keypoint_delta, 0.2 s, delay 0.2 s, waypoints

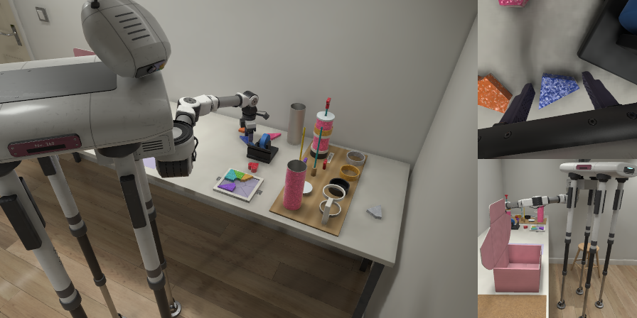R 54 983 1445, 0 100 -1, 20 -1 -98, 74. Base. Camera 1003, 0 61 79, 100 0 0

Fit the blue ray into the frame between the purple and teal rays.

R500501501503499480496499517 B500500500
